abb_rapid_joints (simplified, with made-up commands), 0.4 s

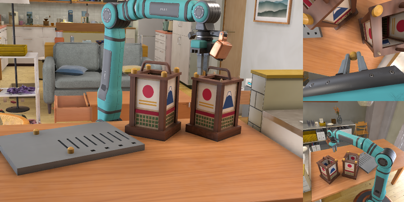R joints -16 0 91 0 88 -1, 639 160 290, 1 0 -100, -29 96 0, 21. Camera 1846 -696 519, -86 45 -24, 46 89 3
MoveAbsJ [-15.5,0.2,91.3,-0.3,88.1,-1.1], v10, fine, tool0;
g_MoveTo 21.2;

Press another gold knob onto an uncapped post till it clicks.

MoveAbsJ [-23.5,3.2,87.8,-0.4,88.6,6.3], v300, fine, tool0;
g_MoveTo 0.0;
